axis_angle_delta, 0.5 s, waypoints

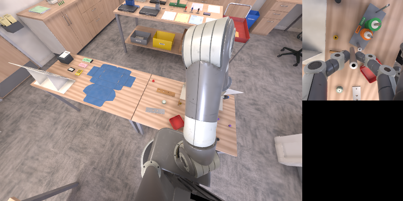R 461 -108 1001, 1 -13 -99, -100 -9 0, 9, tips 0 -17 176, 30 105 171, 0 15 178, -30 107 170. Base. Camera 2 177 1722, 45 15 -88, 31 -95 0

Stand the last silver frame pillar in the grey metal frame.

position: -7.2 -11.5 0.3; rotation: -0.02 0.02 -1.00 22.9; gripper: 0.0; thumb: 0.0 0.6 -0.2; index: 0.0 -0.1 0.0; middle: 0.0 -0.9 -0.3; ring: 0.0 -0.3 0.2
base: 0.0 0.0 0.0
